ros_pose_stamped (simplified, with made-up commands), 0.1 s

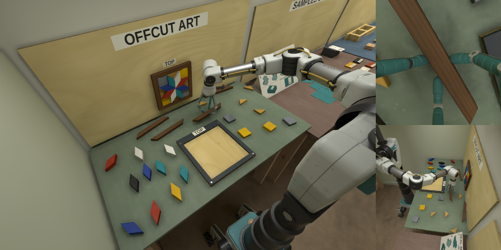R 663 -88 38, 0 0 -100, -64 77 0, 33, tips 0 -22 199, 22 13 199, -19 10 199. Base. Camera -1 397 788, 61 -31 -73, -50 -87 -5
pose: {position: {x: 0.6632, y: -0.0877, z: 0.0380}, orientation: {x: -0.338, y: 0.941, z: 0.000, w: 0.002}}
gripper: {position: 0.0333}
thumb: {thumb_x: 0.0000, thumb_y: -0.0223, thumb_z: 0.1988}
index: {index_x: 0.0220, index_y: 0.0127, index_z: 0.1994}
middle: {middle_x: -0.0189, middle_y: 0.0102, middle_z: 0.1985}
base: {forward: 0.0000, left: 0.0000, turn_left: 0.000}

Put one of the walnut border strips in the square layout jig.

pose: {position: {x: 0.6376, y: -0.0875, z: 0.0677}, orientation: {x: -0.255, y: 0.967, z: 0.001, w: 0.002}}
gripper: {position: 0.0184}
thumb: {thumb_x: 0.0000, thumb_y: -0.0206, thumb_z: 0.1985}
index: {index_x: 0.0154, index_y: 0.0090, index_z: 0.1984}
middle: {middle_x: -0.0159, middle_y: 0.0091, middle_z: 0.1975}
base: {forward: 0.0001, left: 0.0000, turn_left: 0.000}
